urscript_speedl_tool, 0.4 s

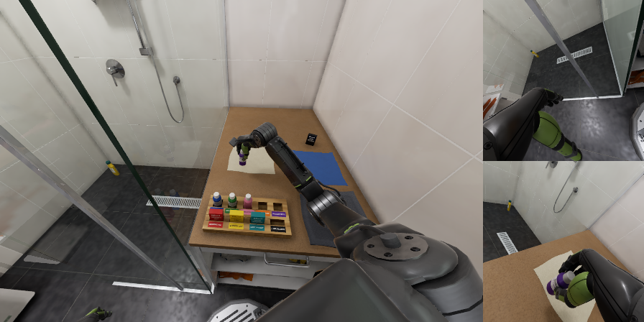R 4 471 561, -10 99 8, -38 -12 92, 27, tips 15 27 124, 21 68 125, 5 70 125, -12 65 122, -27 67 109. L -403 697 2, 7 98 -16, 45 -17 -88, 96, tips 15 12 123, 21 -106 124, 4 -106 125, -13 -107 122, -28 -104 102. Base. Head -27 42. Camera 1421, 0 67 74, 100 0 0

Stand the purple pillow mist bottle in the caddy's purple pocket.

speedl(in_tool([-0.060, -0.160, -0.031, -0.01, -0.01, 0.10]), a=5) # right
rq_move(223) # right
set_thumb([0.000, 0.000, 0.000]) # right
set_index([0.000, 0.000, 0.000]) # right
set_middle([0.000, 0.000, 0.000]) # right
set_ring([0.000, 0.000, 0.000]) # right
set_little([0.000, 0.000, 0.000]) # right
speedl(in_tool([0.001, 0.001, 0.000, 0.00, 0.00, 0.00]), a=5) # left
rq_move(0) # left
set_thumb([0.000, 0.000, 0.000]) # left
set_index([0.000, 0.000, 0.000]) # left
set_middle([0.000, 0.000, 0.000]) # left
set_ring([0.000, 0.000, 0.000]) # left
set_little([0.000, 0.000, 0.000]) # left
set_base([0.000, 0.000, 0.000])
set_head([0.00, 0.00])
